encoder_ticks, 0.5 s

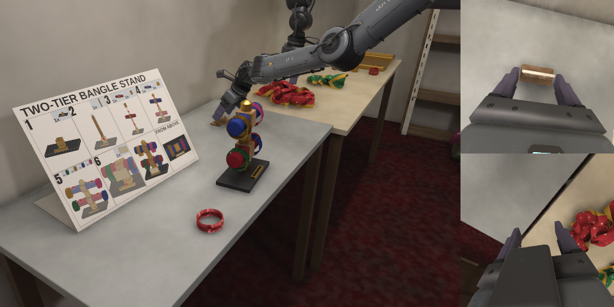R joints 92 40 -125 116 -55 -19 131, 402 -200 157, 13 2 -99, 49 -87 5, 70. L joints 38 -6 -50 42 -10 -42 -139, 633 -61 40, 52 -19 -84, -34 -94 0, 72. Torso joints 577. Base. Camera 358 1152 532, 17 -87 -47, -98 -20 1
3094,2500,628,3366,1419,1829,3543,70,2476,1977,1475,2529,1935,1570,463,72,577,0,0,2048

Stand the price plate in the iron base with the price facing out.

3094,2500,628,3366,1419,1829,3542,70,2478,1974,1474,2519,1937,1575,463,64,577,0,0,2048
